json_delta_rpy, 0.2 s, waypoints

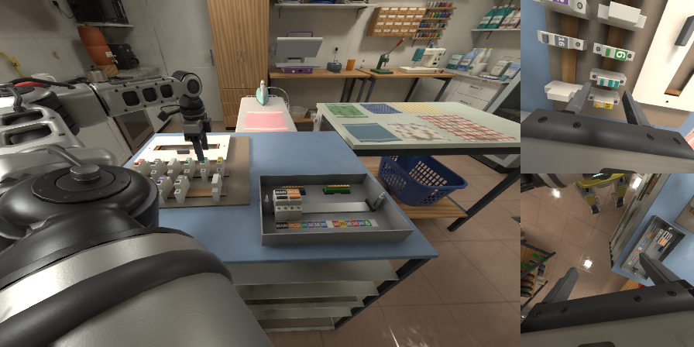R 279 -41 443, 0 0 -100, 0 100 0, 110. L 290 572 112, 0 0 -100, 65 76 0, 57. Base. Head 48 39. Camera 97 64 427, 52 58 -63, 74 -67 0

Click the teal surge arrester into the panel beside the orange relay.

{"right": {"position": {"x": 0.1, "y": -0.4, "z": -0.2}}, "left": {"position": {"x": -2.2, "y": 2.0, "z": -4.0}, "rotation": {"roll": 0.2, "pitch": 0.0, "yaw": 0.9}}, "base": {"forward": -0.1, "left": 0.1, "turn_left": 0.0}, "head": {"pan": 0.0, "tilt": -0.1}}
